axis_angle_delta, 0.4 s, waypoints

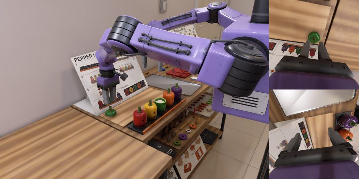R 540 -259 954, 0 0 -100, -99 14 0, 94. L 592 72 886, 0 -1 -100, 17 99 -1, 30. Base. Camera 31 760 1341, 48 -77 -42, -86 -52 -2

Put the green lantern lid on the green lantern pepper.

right position: 0.0 0.0 0.0; rotation: 0.95 0.09 -0.31 0.1
left position: 0.0 0.0 -4.0; rotation: 0.01 0.04 1.00 1.9
base: 0.0 0.0 0.0
